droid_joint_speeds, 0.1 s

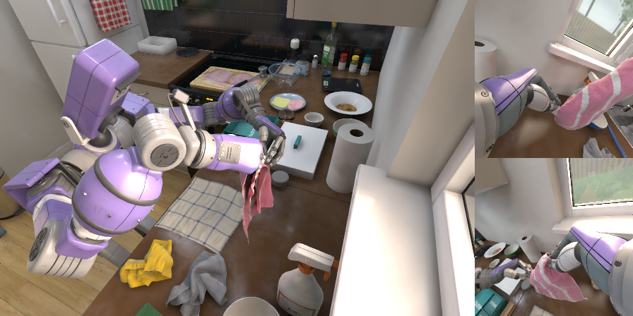R joints 140 36 -63 71 -82 75 -122, 608 -81 385, -1 73 -69, 100 1 0, 0, tips 16 41 125, 22 51 126, 4 46 125, -13 46 122. L joints 105 37 -41 93 78 -64 66, 619 53 245, 1 -84 -55, -100 -1 -1, 0, tips 11 -45 124, 21 -48 125, 1 -53 127, -12 -47 122. Torso joints 370. Base. Camera 723 -506 754, -24 71 -66, 96 29 -5

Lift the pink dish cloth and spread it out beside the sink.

[0.10, -0.12, 0.01, -0.15, 0.00, 0.06, 0.00, 1.00, 0.000, 0.000, 0.000, 0.000, 0.000, 0.000, 0.000, 0.000, 0.000, 0.000, 0.000, 0.000, -0.15, -0.03, 0.04, 0.06, -0.07, 0.22, 0.12, 1.00, 0.000, 0.000, 0.000, 0.000, 0.000, 0.000, 0.000, 0.000, 0.000, 0.000, 0.000, 0.000, 0.000, 0.000, 0.000, 0.00]
